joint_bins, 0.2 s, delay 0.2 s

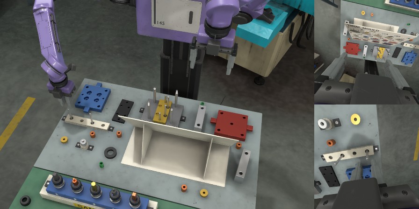R joints 120 70 36 106 -66 -75 51, 454 -383 943, 0 1 -100, 1 -100 -1, 23. L joints 152 26 45 81 2 -116 73, 499 184 1334, 0 0 -100, 0 -100 0, 94. Torso joints 847. Base. Camera 1202 211 1975, -62 -17 -77, -26 97 0

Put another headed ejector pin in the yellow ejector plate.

128 128 128 128 128 128 128 64 128 128 128 128 128 128 128 255 128 128 128 128
